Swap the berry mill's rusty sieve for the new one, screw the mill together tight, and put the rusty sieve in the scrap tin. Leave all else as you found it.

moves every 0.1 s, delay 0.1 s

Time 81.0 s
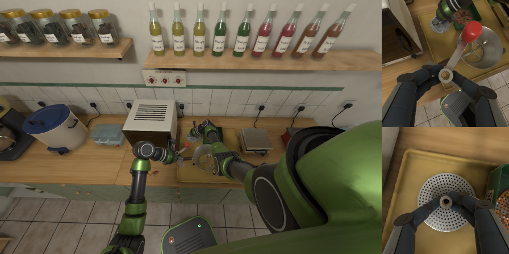C552 R503733412488590542596500527013t500484645i512514647m488515646e537648314 L479678340524585547589500455011t500515645i512488645m488487646e444661240

Rt500508497m500494498
R499497499i500494498
R499494498m500493498
R499486498t500508497
R500476498
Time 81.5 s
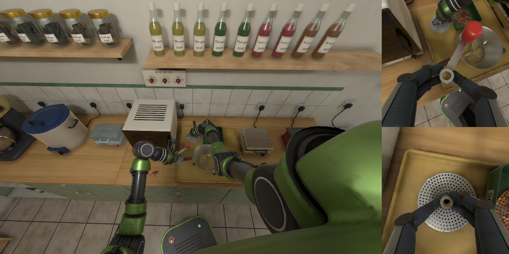C552 R503732411488590542596500527012t500485645i512514646m488515646e538649313 L479678340524585547589500455011t500516645i512489645m488487646e444661240

R502465494500501500500
R504456487499502500500t500509497i500493498
R507450477498504500500t500510496i500492497m500491497
R510447469498505500500
R512448462498506499500
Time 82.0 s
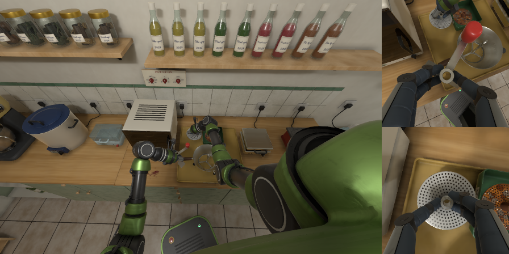C552 R504716407489591541597500524012t500486645i512514646m488515646e539655301 L479678340524585547589500455011t500516646i512489645m488487646e444661240

R514451457497507499500
R516457452497507499500
R518463448497507499500
R519469444497507500500
R520473443497507500500
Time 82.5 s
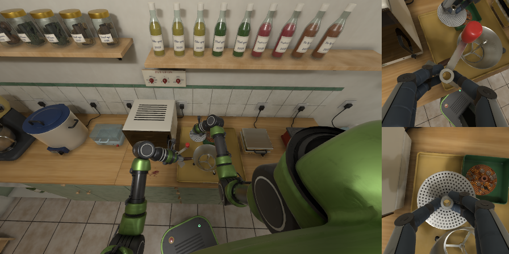C552 R511697388494592538599500515011t500486645i512513646m488515646e542661282 L479678340524585547589500455011t500516646i512489645m488487646e444661240

R520479443498506500500
R519486445498504499500
R518494448
R517499451
R515502456
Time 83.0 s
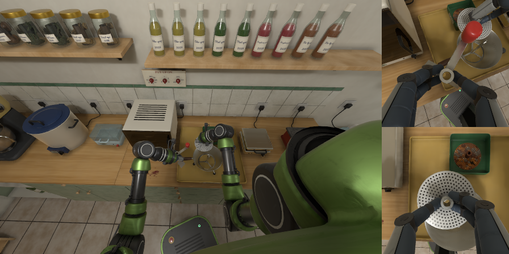C552 R520691365497593536600500508011t500486645i512513646m488515646e544663262 L479678340524585547589500455011t500516646i512489645m488487646e444661241

R513503464
R509502475
R504501486
hold
hold
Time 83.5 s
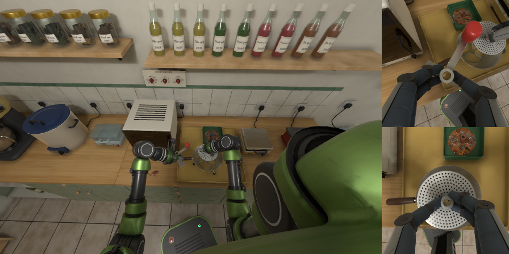C552 R524692354497593536600500508011t500486645i512513646m488515646e545662252 L479678340524585547589500455011t500516646i512489645m488487646e444661241

R500499499
hold
hold
hold
R500499498
hold
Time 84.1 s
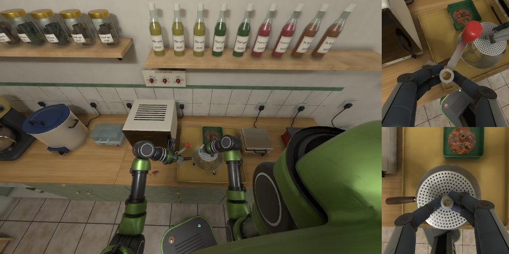C552 R524692353497593536600500508011t500486645i512513646m488515646e545662252 L479678340524585547589500455011t500516646i512489645m488487646e444661241

hold
R501501499499500499500
R501503499499500498500
R501505500498500498500
R501507499498500497500
R501508499
R501511499t500508497m500490496
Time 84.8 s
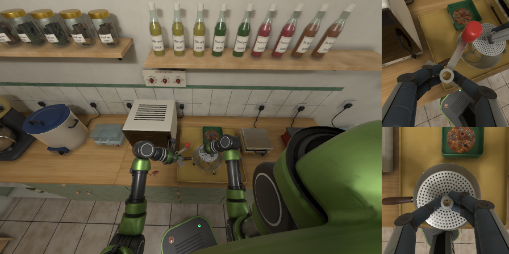C552 R525694354500594533600497508011t500486645i512513646m488515646e545662253 L479678340524585547589500455011t500516646i512489645m488487646e444661241

R500516499501500500500
R500521498502501500500
R500529497503501500500
R500536497503500500500
R500541497504500500500
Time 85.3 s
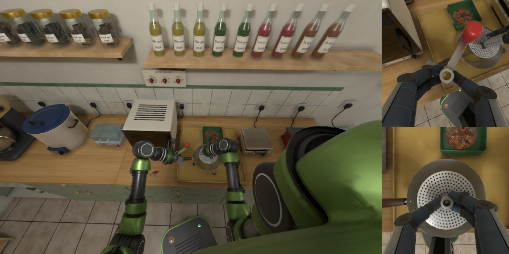C552 R525703354501594535600496507011t500486645i512513646m488515646e545662249 L479678340524585547589500455011t500516646i512489645m488487646e444661241

R500542498
R500540498
R500536498502500500500
R500527498
R500518498t500507498i500495498m500493498
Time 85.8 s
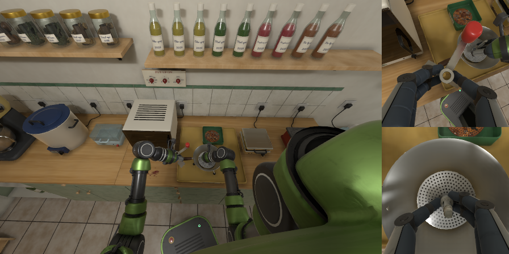C552 R525721353501592538600496507011t500486645i512513646m488514646e545662247 L479678340524585547589500455011t500516646i512489645m488487646e444661241

R500510498t500502499i500498499m500498499
R499505498t500499500i500501500m500501500 Lt500482493i500516492m500512495
R499502499t500498500i500502500m500502500
Rt500497500i500503500m500503500
Rt500496500i500504500m500504500
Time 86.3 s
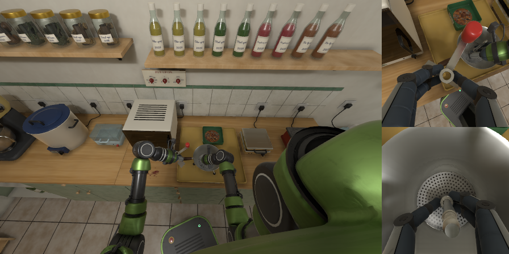C552 R525725353501592539600496507015t500484645i512516647m488516646e545662248 L479678340524585547589500455011t500516646i512489645m488487646e444661241

Rt500488500i500514500m500514500
Rt500486500i500516500m500520500
Rt500488500i500512500m500520500
Rm500516500
Rm500506500
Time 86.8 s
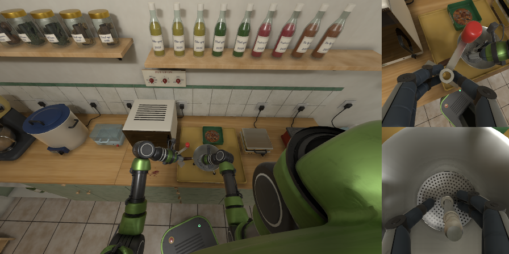C552 R524725353501592539600496507046t500469645i512531647m488535646e545662247 L479678340524585547589500455011t500516646i512489645m488487646e444661241

R500497499m500496501
R500494499m500493501
R500487497
R500478494m500496500
R500467491
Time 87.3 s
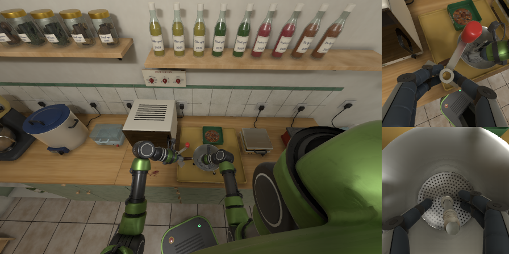C552 R524722353501592539600496507047t500468645i512531647m488533647e545661246 L479678340524585547589500455011t500516646i512489645m488487646e444661241

R500458486m500499500
R500452484
R500450482499500500500
R506455483497502500500 L505499500
R516465486495505501500 L515499503
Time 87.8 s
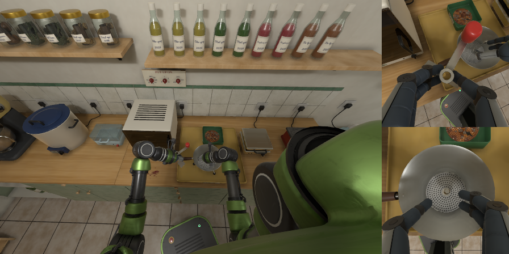C552 R525704348501592538600496507047t500468645i512531647m488532647e545660241 L479678340524585547589500455011t500516646i512489645m488487646e444661241

R529478490491508502500 L528500508499500500500
R541491494488511503500 L541500512498500500500
R550499498485514503500 L551500515498500499500
R554504499484515503500 L556501516497500499500
R555505499484515503500 L557501515
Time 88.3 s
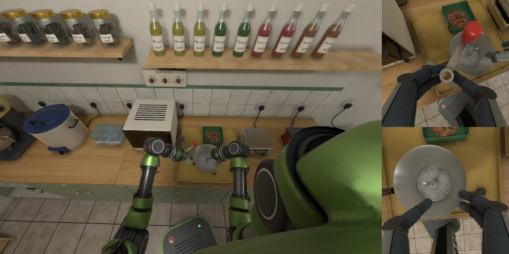C552 R539697344502597523600500493047t500468645i512531647m488532647e541662249 L493679345524586545589499455011t500516646i512489645m488487646e449659249

R555506497484515503500 L557500515498500499500
R551511497486514502500 L555500514498500499500
R545519496488512501500 L553500514498500498500
R536532495492508501500 L545504512
R528544494495504500500 L532509508499500499500
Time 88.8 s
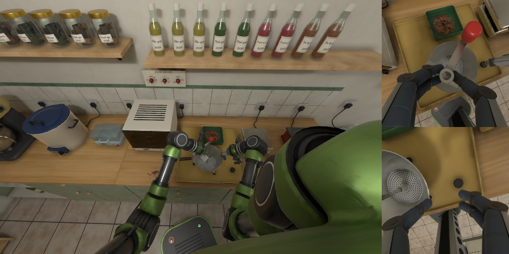C552 R561703343500600503596501473047t500468645i512531647m488532647e542663260 L517680352525587542589496455011t500516646i512489645m488487646e457654259

R520548493 L518512504
R514542494 L508512501
R508530495 L502509499
L500505498
R501506498 L499502498
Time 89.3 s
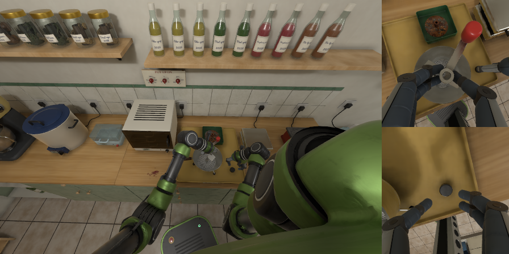C552 R568720341500600499596500471047t500468645i512531647m488532647e543663261 L524685354525588541589495455011t500516646i512489645m488487646e459653261

hold
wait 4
L499498498
R499498499
L499498498
hold
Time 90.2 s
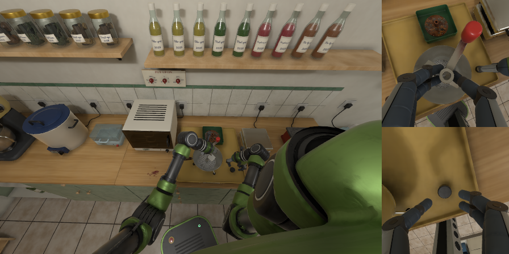C552 R569721341500600499596500471047t500468645i512531647m488532647e543663261 L524685354525588541589495455011t500516646i512489645m488487646e459653261

R499499499
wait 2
R499504498 L500500499t500482492
R498509498 L501501499
R497514498 L502503499
R497517498501500500500t500502500i500498500m500497500 L502504499
R498518498t500505499i500496499m500496499 L501507498
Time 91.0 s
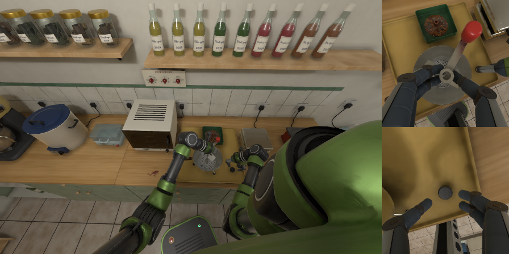C552 R568724341500600499596500471047t500468645i512531647m488532647e542663261 L524686354525588541589495455011t500516645i512489645m488487646e460653261

R499518498t500502500i500498500m500498500 L500508498
R499516499t500507499i500494499m500494499 L500512498
R499515499t500502501i500498501m500497501 L500515499
R500513499t500504500i500496500m500496500 L499521499
R500510498t500503501i500496501m500496501 L499526498
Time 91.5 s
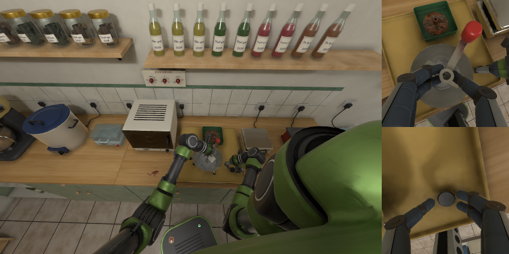C552 R568732341500600500596500471036t500473645i512527646m488526646e543663262 L525691354525588541589495455011t500516645i512489645m488487646e459653260

R500506498t500504500i500495500m500495500 L499530498
Rt500504500i500495500m500495500 L499532498
Rt500505500i500495500m500494500 L499530498
R499499499t500499500i500499500m500494500 L499527498
Rt500504499i500496499m500496499 L499520499
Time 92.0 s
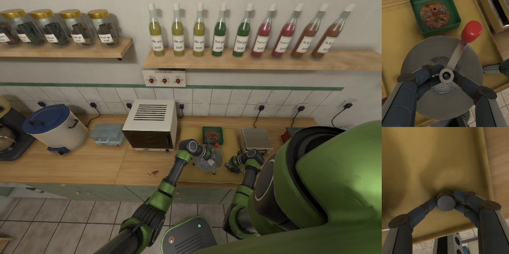C552 R568734341500600500596500471027t500477646i512522647m488521647e543663262 L525705354525588541589495455011t500516645i512489645m488487646e459653260

Rt500512495i500490496m500491496 L499514499t500486494i500512495m500509497
Rt500519493i500487495m500488495 L500507499t500495498i500504498m500503499
Rt500514495i500490497m500490496 L500504498t500501500i500499500m500499500
Rt500514496i500489497m500489497 Lt500502500i500498500m500498500
Rt500514495m500489496 Lt500503500i500497500m500497500
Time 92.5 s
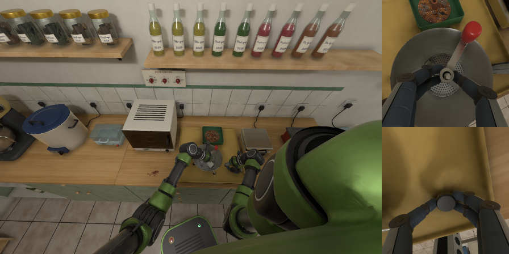C552 R568734341500600500596500471024t500479644i512521646m488520646e543663262 L525710354525588541589495455014t500518646i512487646m488486646e459653260

Ri500488496 Lt500504500i500496500m500496500
Rt500515495m500488496 Lt500512499i500486500m500486500
Ri500487496 Lt500513500i500483501m500485501
Rm500487496 L499499499i500486501
hold
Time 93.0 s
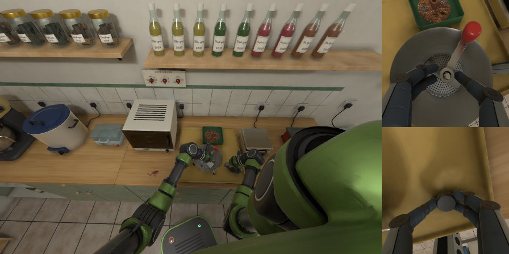C552 R568734341500600500596500471024t500479644i512521646m488520646e543663262 L525710354525588541589495455039t500530645i512473646m488473646e459653260

Rt500516494i500486495
R500497499m500486495 L499498498
R500494499t500517494 L498495497
R500486498i500485495m500485495 L496489494
R499475498 L494481490
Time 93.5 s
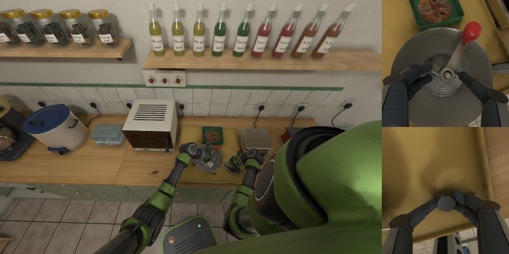C552 R568733341500600500596500471024t500479644i512521646m488520646e543663262 L524709354525587541589495455047t500533646i512469647m488469647e459654259

R499465498t500518493 L491471485
R499456499i500484495m500484494 L488462480
R497450500 L485459480502501500500
R493446501 L484463482505503502500
R487444503500501500500 L482472486510505504500
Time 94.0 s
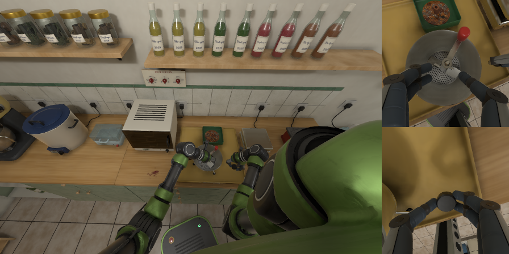C552 R567717341500600500596500471024t500479644i512521646m488520646e542663261 L520696347526587542589496455047t500533646i512469647m488469647e455657252

R480442505 L481482491514507506500
R472446507501499500500 L480490495517508507500
R465455509501495500500 L480494497518510508500
R459469510501490500500 L480496498519510509500
R455483512501486500500 L480498498518511509500
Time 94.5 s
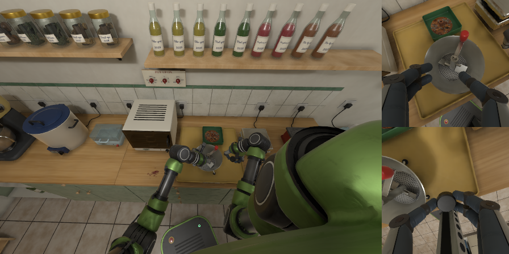C552 R557695345501600501596500473024t500479644i512521646m488520646e543663263 L512689345524578558583515446047t500533646i512469647m488469647e451660244

R452493513501483500500 L480501498518511510500
R451498513502481501500 L480503498517512510500
R450499513502480501500 L480505497517512510500
R450500512501481501500 L480507497516512510500
R455501511501482500500 L480509498515512511500
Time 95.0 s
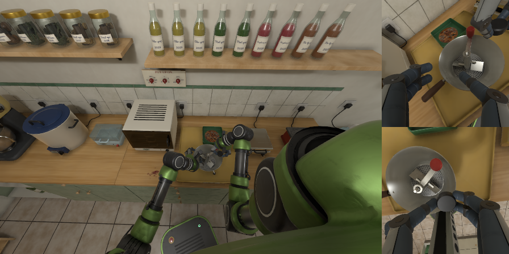C552 R537692351500600503600500499024t500479644i512521646m488520646e545663268 L504690345525565572569541440047t500533646i512469647m488469647e447662235

R464505509499484500500 L480511498515513511500
R476507506498488500500 L480513498514514512500
R487509503497492501500 L480514498514514512500
R495507501498495501500 L480516498513514512500
L481518498513514512500
